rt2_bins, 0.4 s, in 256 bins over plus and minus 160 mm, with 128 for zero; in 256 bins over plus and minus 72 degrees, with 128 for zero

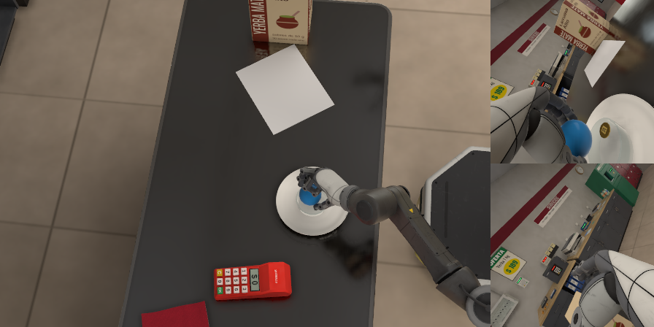R 518 -336 449, 83 55 -4, 55 -83 -12, 104, tips 9 -10 133, 25 112 135, 7 113 135, -11 113 131. L 657 279 89, 49 7 -87, -59 76 -28, 54, tips 13 -15 134, 26 -85 136, 7 -85 135, -11 -47 60. Camera 614 1000 1872, 12 -40 -91, -99 -13 -7

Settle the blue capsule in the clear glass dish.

0 128 128 128 128 128 128 0 128 128 128 128 128 128 128 128 128 128 128 128 126 128 113 128 128 128 158 128 128 128 128 128 128 128 128 128 128 128 128
